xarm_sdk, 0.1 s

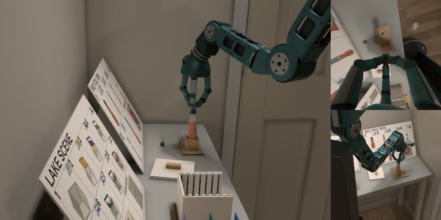R 544 -136 168, 0 -1 -100, -100 9 -1, 11, tips 0 -13 152, 11 6 152, -14 8 152. Base. Camera -49 835 511, 56 -77 -31, -80 -60 3
arm.set_servo_cartesian([543.6, -136.1, 167.8, -179.7, -0.3, -94.9])
arm.set_gripper_position(65)
arm.move_thumb(0.0, -13.1, 152.1)
arm.move_index(10.8, 6.3, 152.1)
arm.move_middle(-14.1, 8.1, 152.2)
base.move(0.0, 0.0, 0.0)

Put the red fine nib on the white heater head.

arm.set_servo_cartesian([542.2, -136.6, 166.7, -180.2, -0.1, -83.9])
arm.set_gripper_position(85)
arm.move_thumb(0.0, -14.5, 152.1)
arm.move_index(12.8, 7.2, 152.1)
arm.move_middle(-16.1, 9.2, 152.2)
base.move(-0.1, 0.0, 0.0)
